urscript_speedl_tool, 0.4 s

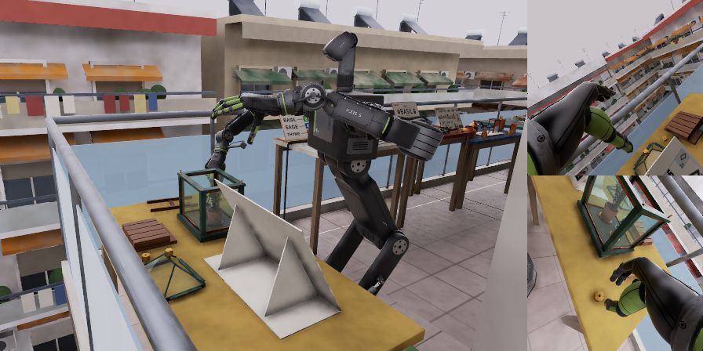R -187 529 1589, 1 100 0, -31 0 -95, 36, tips 15 21 125, 24 72 125, 6 72 125, -10 40 66, -21 39 59. L -75 167 987, -61 78 13, 80 60 9, 96, tips 15 12 123, 21 -106 124, 4 -106 125, -13 -107 122, -28 -104 102. Base. Camera 609, 1 29 96, 100 -3 0

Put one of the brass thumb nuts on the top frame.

speedl(in_tool([0.001, -0.003, 0.026, 0.00, 0.00, 0.00]), a=5) # right
rq_move(160) # right
set_thumb([0.000, 0.000, 0.000]) # right
set_index([0.000, 0.000, 0.000]) # right
set_middle([0.000, 0.000, 0.000]) # right
set_ring([0.000, 0.000, 0.000]) # right
set_little([0.000, 0.000, 0.000]) # right
speedl(in_tool([0.000, 0.000, 0.000, 0.00, 0.00, 0.00]), a=5) # left
rq_move(0) # left
set_thumb([0.000, 0.000, 0.000]) # left
set_index([0.000, 0.000, 0.000]) # left
set_middle([0.000, 0.000, 0.000]) # left
set_ring([0.000, 0.000, 0.000]) # left
set_little([0.000, 0.000, 0.000]) # left
set_base([0.000, 0.000, 0.000])
